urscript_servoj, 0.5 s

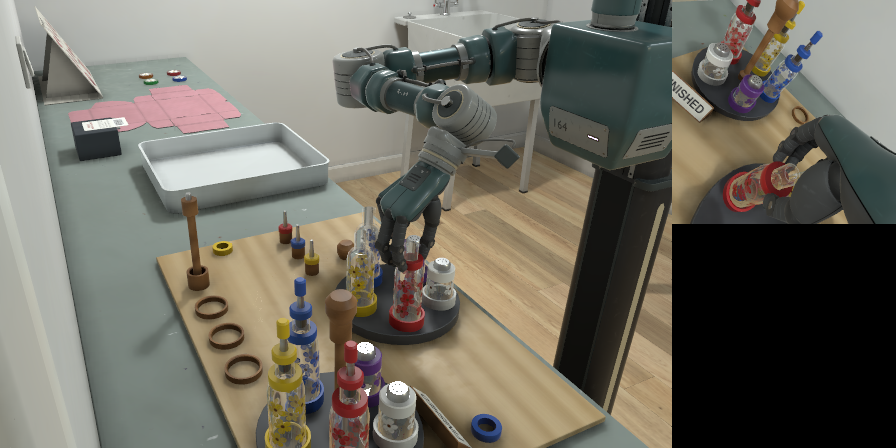R joints 83 20 -86 114 48 -90 83, 486 88 152, 0 0 -100, 99 17 0, 31, tips 15 21 124, 24 67 125, 6 67 125, -10 43 56, -22 42 51. Torso joints 627. Base. Camera 930 747 621, -39 -79 -47, -90 44 0
servoj([1.4465, 0.3469, -1.5065, 1.9918, 0.8312, -1.5679, 1.4494])
rq_move(172)
set_thumb([0.015, 0.021, 0.124])
set_index([0.024, 0.067, 0.125])
set_middle([0.006, 0.067, 0.125])
set_ring([-0.010, 0.043, 0.056])
set_little([-0.022, 0.042, 0.051])
set_torso([0.627])
set_base([0.000, 0.000, 0.0000])

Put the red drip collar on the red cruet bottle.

servoj([1.4480, 0.3483, -1.5049, 1.9947, 0.8327, -1.5698, 1.4494])
rq_move(164)
set_thumb([0.015, 0.019, 0.124])
set_index([0.024, 0.070, 0.125])
set_middle([0.006, 0.069, 0.125])
set_little([-0.021, 0.042, 0.051])
